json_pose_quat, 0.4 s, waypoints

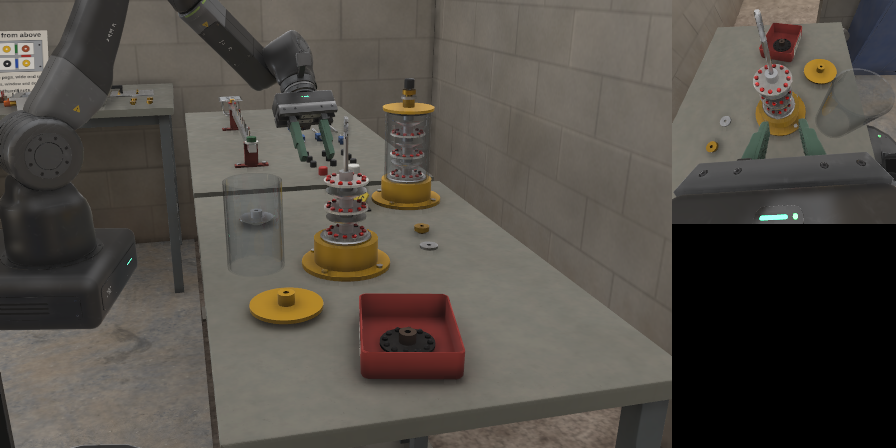R 518 106 178, 23 -67 -70, -95 -31 -1, 41. Base. Camera 527 -1110 475, 2 94 -34, 100 -2 0
{"arm": {"position": [0.518, 0.106, 0.178], "rotation": [0.223, 0.747, -0.542, 0.313], "gripper": 0.041}, "base": [0.000, 0.000, 0.000]}

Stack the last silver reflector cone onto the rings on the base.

{"arm": {"position": [0.428, 0.199, 0.109], "rotation": [0.223, 0.748, -0.542, 0.311]}}
